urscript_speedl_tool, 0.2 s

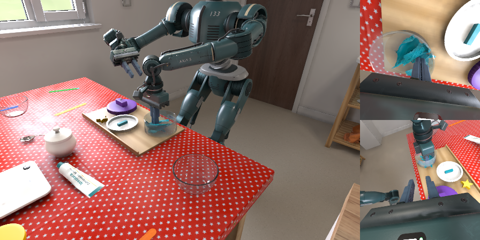R -183 286 887, 54 57 -62, -76 1 -65, 30. L -92 415 721, 0 100 -1, -72 0 69, 0. Base. Camera 1196, 0 50 87, 100 0 0

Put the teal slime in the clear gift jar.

speedl(in_tool([0.000, 0.000, 0.000, 0.00, 0.00, 0.00]), a=5) # right
rq_move(185) # right
speedl(in_tool([0.002, -0.016, -0.003, 0.00, 0.00, 0.00]), a=5) # left
rq_move(244) # left
set_base([0.000, 0.000, 0.00])
